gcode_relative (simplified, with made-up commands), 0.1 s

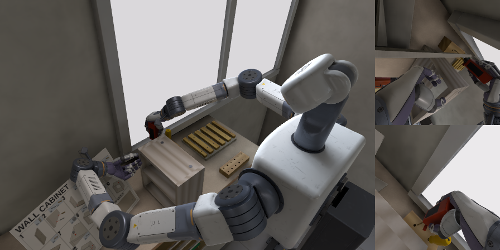R 685 9 219, 5 1 -100, 97 25 5, 36, tips 15 18 124, 21 69 125, 4 69 125, -13 63 122, -28 64 109. L 581 178 240, -27 -94 20, -3 21 98, 37, tips 15 -21 124, 23 -73 125, 7 -72 125, -10 -41 66, -21 -39 60. Base. Camera -71 545 1031, 54 -55 -64, -69 -73 4

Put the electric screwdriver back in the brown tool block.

T1 G91 G1 X-2.0 Y-0.2 Z2.0 A0.0 B0.0 C0.0 S20.5
T2 G91 G1 X0.0 Y0.0 Z0.0 A0.0 B0.0 C0.0 S37.3
